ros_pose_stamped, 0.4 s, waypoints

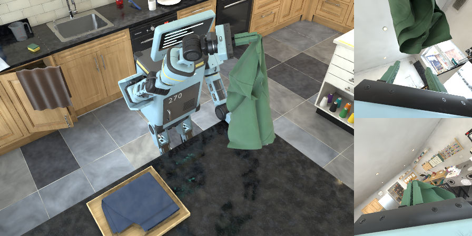R 588 -57 1749, 63 75 20, 73 -48 -49, 3. L 636 73 1193, 53 -60 59, -18 -77 -62, 66. Base. Camera 1164 -764 2229, -60 40 -69, 59 81 -4
right_pose: {position: {x: 0.5884, y: -0.0565, z: 1.7486}, orientation: {x: -0.622, y: -0.108, z: -0.596, w: 0.497}}
right_gripper: {position: 0.0029}
left_pose: {position: {x: 0.6358, y: 0.0726, z: 1.1928}, orientation: {x: -0.295, y: 0.342, z: -0.892, w: 0.012}}
left_gripper: {position: 0.0658}
base: {forward: 0.0000, left: 0.0000, turn_left: 0.000}

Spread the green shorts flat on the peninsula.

right_pose: {position: {x: 0.5880, y: -0.0573, z: 1.7497}, orientation: {x: -0.623, y: -0.110, z: -0.594, w: 0.497}}
right_gripper: {position: 0.0015}
left_pose: {position: {x: 0.6396, y: 0.0575, z: 1.1988}, orientation: {x: -0.233, y: 0.309, z: -0.915, w: 0.116}}
base: {forward: -0.0001, left: 0.0000, turn_left: 0.000}
